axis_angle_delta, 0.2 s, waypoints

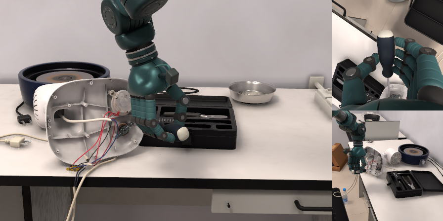R 411 388 131, -4 -34 -94, -52 81 -27, 24, tips 0 -23 145, 35 18 146, 12 19 146, -12 18 146, -35 16 146. Camera -571 403 510, 94 -1 -33, 0 -100 2

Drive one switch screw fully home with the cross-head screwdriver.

position: -0.1 0.1 -0.2; rotation: -0.85 -0.48 0.24 7.4; gripper: 0.9; thumb: 0.0 2.7 -1.1; index: 0.0 -1.2 -0.4; middle: 0.0 -1.4 -0.5; ring: 0.0 -1.1 -0.4; little: 0.0 -1.0 -0.4
